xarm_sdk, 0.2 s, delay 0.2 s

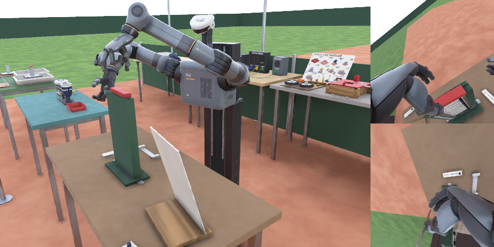R 609 -229 324, 92 40 -4, -4 -1 -100, 36, tips 17 20 124, 26 72 125, 6 73 125, -13 41 67. L 645 -12 444, -5 -6 -100, -96 26 3, 66, tips 16 -5 123, 27 -88 124, 6 -88 125, -13 -41 67. Base. Camera 1345 895 612, -73 -60 -34, -63 78 -3
right.set_servo_cartesian([609.3, -228.9, 324.1, -92.2, 0.4, -66.6])
right.set_gripper_position(314)
right.move_thumb(16.9, 20.5, 123.8)
right.move_index(25.8, 72.4, 124.7)
right.move_middle(5.6, 72.5, 124.5)
right.move_ring(-13.1, 40.5, 66.7)
left.set_servo_cartesian([645.0, -12.4, 443.8, 178.4, -4.2, -105.0])
left.set_gripper_position(586)
left.move_thumb(16.5, -5.3, 123.3)
left.move_index(27.3, -87.9, 124.3)
left.move_middle(5.6, -88.1, 124.6)
left.move_ring(-13.1, -40.7, 66.6)
base.move(0.0, 0.0, 0.0)

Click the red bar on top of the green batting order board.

right.set_servo_cartesian([608.5, -229.3, 323.4, -92.2, 0.4, -66.6])
right.set_gripper_position(316)
right.move_thumb(17.0, 20.7, 123.8)
right.move_index(25.6, 73.2, 124.7)
right.move_middle(5.6, 72.5, 124.6)
right.move_ring(-13.2, 40.5, 66.8)
left.set_servo_cartesian([644.1, -10.8, 505.1, 179.6, -1.1, -105.9])
left.set_gripper_position(603)
left.move_thumb(16.5, -4.2, 123.3)
left.move_index(27.4, -88.6, 124.2)
left.move_middle(5.6, -88.9, 124.6)
left.move_ring(-13.3, -40.8, 66.1)
base.move(-0.1, 0.0, 0.0)
